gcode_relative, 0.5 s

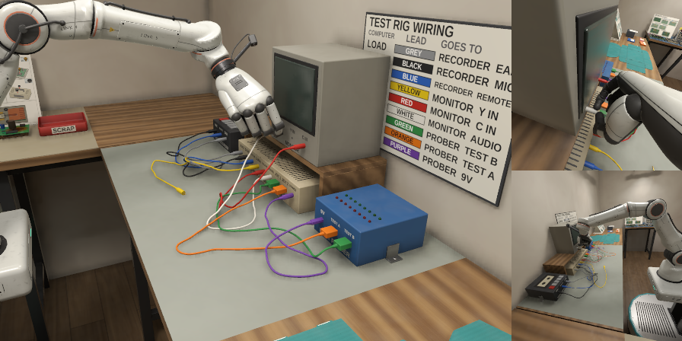R 792 -59 146, 42 1 -91, -2 -100 -2, 0, tips 15 56 154, 28 78 158, 9 63 92, -14 60 82, -31 58 75. Base. Camera 299 -1013 519, 39 83 -40, 90 -43 0

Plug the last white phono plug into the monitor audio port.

G91 G1 X-1.3 Y-1.7 Z-4.7
M100 (thumb) 0.3 2.4 -1.4
M100 (index) 0.9 -2.2 -1.9
M100 (middle) 0.0 1.2 -0.9
M100 (ring) -0.9 0.8 -0.6
M100 (little) 0.5 1.2 -1.2
